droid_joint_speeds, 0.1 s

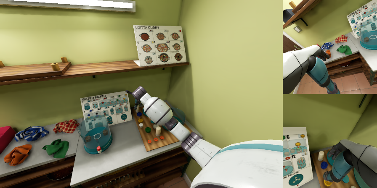R joints 38 34 -14 97 9 -91 75, 762 -434 188, 24 14 -96, 49 -87 0, 60, tips 22 18 153, 33 98 155, 9 98 155. L joints 22 64 -8 129 50 -81 38, 550 372 287, 0 0 -100, -100 0 0, 119, tips 21 13 152, 30 -130 154, 6 -130 154. Torso joints 558. Base. Head -33 31. Camera 118 -49 762, 72 -47 -52, -55 -84 0

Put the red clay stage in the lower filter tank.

[0.00, 0.10, 0.21, -0.37, -0.11, 0.09, 0.20, 0.49, 0.000, 0.000, 0.000, 0.000, 0.000, 0.000, 0.000, 0.000, 0.000, 0.00, 0.00, 0.00, 0.00, 0.00, 0.00, 0.00, 0.00, 0.000, 0.000, 0.000, 0.000, 0.000, 0.000, 0.000, 0.000, 0.000, 0.001, 0.000, 0.000, 0.00, 0.00, 0.00]
